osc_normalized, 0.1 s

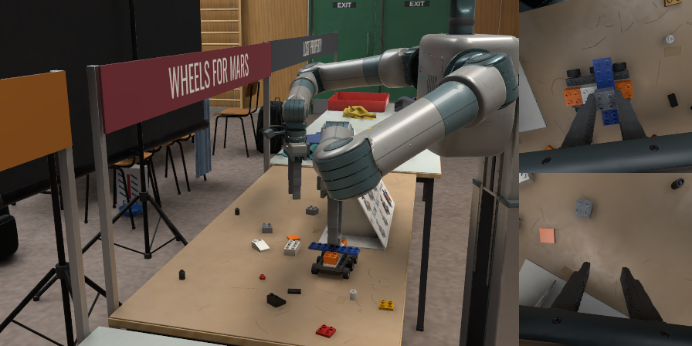R 454 -239 102, 0 0 -100, 12 -99 0, 51. L 384 123 95, 0 0 -100, 38 93 0, 30. Base. Camera 612 1474 623, -3 -97 -26, -100 3 -1

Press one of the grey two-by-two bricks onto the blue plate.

[0.000, 0.000, 0.000, 0.000, 0.000, 0.000, 0.20, 0.000, 0.004, -0.023, 0.000, 0.000, 0.000, 1.00, 0.000, 0.000, 0.000]
